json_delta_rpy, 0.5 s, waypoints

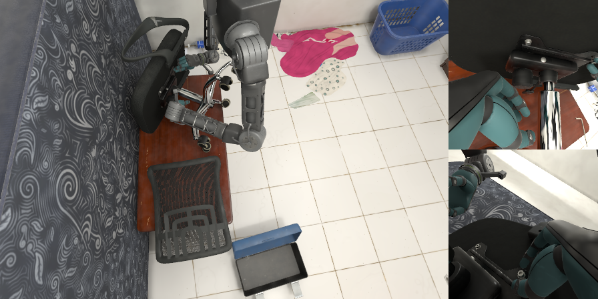R 278 -101 685, 97 3 -22, 19 37 91, 10, tips 15 29 124, 15 65 125, 6 43 72, -10 40 66. L 287 92 666, -69 -38 -62, -73 42 55, 22, tips 15 -29 124, 21 -66 126, 4 -66 125, -12 -66 122. Base. Camera 322 795 1839, -12 -32 -94, -95 32 1

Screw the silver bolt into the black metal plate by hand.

{"right": {"position": {"x": 0.5, "y": 3.8, "z": 2.5}, "rotation": {"roll": -37.0, "pitch": 24.5, "yaw": -12.4}, "grip": 0.10, "thumb": {"thumb_x": 0.0, "thumb_y": 0.2, "thumb_z": 0.0}, "index": {"index_x": 0.0, "index_y": -0.1, "index_z": -0.2}, "middle": {"middle_x": -0.3, "middle_y": 0.0, "middle_z": 1.2}, "ring": {"ring_x": 0.0, "ring_y": 0.0, "ring_z": 0.1}}, "left": {"position": {"x": 1.3, "y": 1.6, "z": 0.3}, "rotation": {"roll": 0.1, "pitch": -0.1, "yaw": 0.0}, "thumb": {"thumb_x": -0.1, "thumb_y": 0.3, "thumb_z": 0.1}, "index": {"index_x": 0.0, "index_y": 0.1, "index_z": 0.0}, "middle": {"middle_x": 0.0, "middle_y": 0.3, "middle_z": -0.8}, "ring": {"ring_x": 0.0, "ring_y": 0.6, "ring_z": 0.0}}}
